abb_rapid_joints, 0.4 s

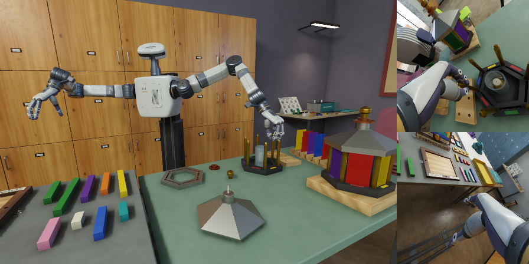R joints 94 57 -80 104 68 -77 47, 601 -271 283, 0 0 -100, 100 0 0, 96, tips 15 -12 123, 21 106 124, 4 106 125, -13 107 122, -28 104 102. L joints 41 124 -84 99 70 -26 63, 227 756 135, -3 2 -100, -51 -86 0, 5, tips 15 -35 124, 24 -54 125, 6 -57 125, -10 -43 56, -22 -41 51. Torso joints 650. Base. Camera 1184 739 368, -91 -36 -21, -36 93 -4
T_ROB_R: MoveAbsJ [94.2,57.4,-80.4,103.6,68.5,-76.6,47.4], vmax, fine, tool0;
T_ROB_R: g_MoveTo 96.0;
T_ROB_R: Set_thumb [15.0,-12.0,123.1];
T_ROB_R: Set_index [21.1,105.6,124.2];
T_ROB_R: Set_middle [4.0,106.3,125.3];
T_ROB_R: Set_ring [-12.5,106.7,121.6];
T_ROB_R: Set_little [-28.1,104.4,102.2];
T_ROB_L: MoveAbsJ [40.6,123.6,-84.0,98.8,69.9,-25.5,63.3], vmax, fine, tool0;
T_ROB_L: g_MoveTo 5.4;
T_ROB_L: Set_thumb [15.0,-35.2,124.1];
T_ROB_L: Set_index [24.4,-53.6,125.2];
T_ROB_L: Set_middle [6.2,-57.5,125.2];
T_ROB_L: Set_ring [-9.8,-42.7,55.7];
T_ROB_L: Set_little [-21.8,-41.4,51.1];
Set_torso [649.8];
Set_base [0.0,0.0,0.0];

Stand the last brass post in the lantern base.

T_ROB_L: MoveAbsJ [41.2,122.7,-85.3,98.6,67.5,-25.1,65.4], vmax, fine, tool0;
T_ROB_L: g_MoveTo 0.0;
T_ROB_L: Set_thumb [16.2,-42.3,121.6];
T_ROB_L: Set_index [23.5,-50.7,124.2];
T_ROB_L: Set_middle [5.9,-52.6,123.0];
T_ROB_L: Set_ring [-10.0,-42.1,56.1];
T_ROB_L: Set_little [-21.4,-41.4,51.1];
